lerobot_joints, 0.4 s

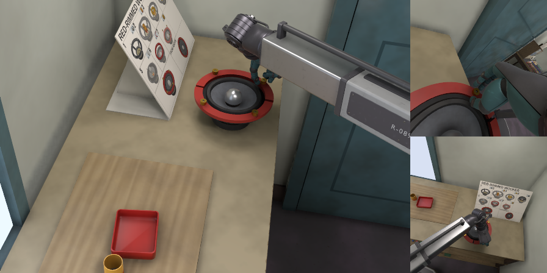R joints 26 84 215 -36 -93 104, 611 -404 115, 1 -1 -100, -63 -77 0, 23, tips 15 28 122, 24 67 123, 6 67 123, -9 32 78, -18 33 70. Torso joints 703. Base. Camera 366 819 1059, 23 -68 -70, -92 -37 7
{"j1.pos": 26.4, "j2.pos": 84.3, "j3.pos": 215.0, "j4.pos": -36.2, "j5.pos": -92.9, "j6.pos": 104.1, "grip.pos": 25, "thumb_x.pos": 15.0, "thumb_y.pos": 28.3, "thumb_z.pos": 121.9, "index_x.pos": 24.2, "index_y.pos": 66.6, "index_z.pos": 123.0, "middle_x.pos": 6.4, "middle_y.pos": 66.7, "middle_z.pos": 122.7, "ring_x.pos": -8.7, "ring_y.pos": 31.6, "ring_z.pos": 78.4, "little_x.pos": -18.3, "little_y.pos": 32.6, "little_z.pos": 70.0, "t1.pos": 703.4, "forward.pos": 0.0, "left.pos": 0.0, "turn_left.pos": 0.0}

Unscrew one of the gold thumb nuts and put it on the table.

{"j1.pos": 28.4, "j2.pos": 84.8, "j3.pos": 284.2, "j4.pos": -26.6, "j5.pos": -112.1, "j6.pos": 133.9, "grip.pos": 26, "thumb_x.pos": 15.1, "thumb_y.pos": 27.6, "thumb_z.pos": 121.9, "index_x.pos": 24.2, "index_y.pos": 66.6, "index_z.pos": 123.0, "middle_x.pos": 6.4, "middle_y.pos": 66.7, "middle_z.pos": 122.7, "ring_x.pos": -8.7, "ring_y.pos": 31.6, "ring_z.pos": 78.1, "little_x.pos": -17.6, "little_y.pos": 32.9, "little_z.pos": 69.5, "t1.pos": 703.4, "forward.pos": 0.1, "left.pos": -0.1, "turn_left.pos": 0.0}
